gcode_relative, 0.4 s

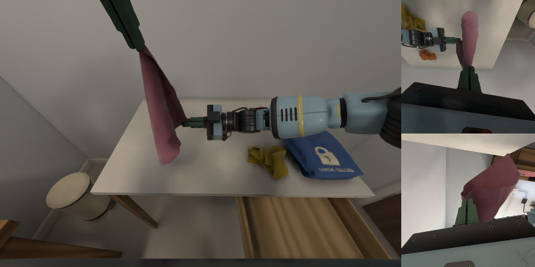R 543 51 994, 6 100 -7, -93 3 -36, 2. L 480 115 1241, 38 -5 -92, 22 98 4, 2. Base. Head 0 46. Camera 202 0 1293, 70 0 -72, 0 -100 0

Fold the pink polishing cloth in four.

T1 G91 G1 X-29.3 Y-19.2 Z4.8 A-0.7 B8.1 C-9.2 S0.0
T2 G91 G1 X-0.8 Y4.9 Z-6.1 A-5.6 B2.7 C9.7 S0.0
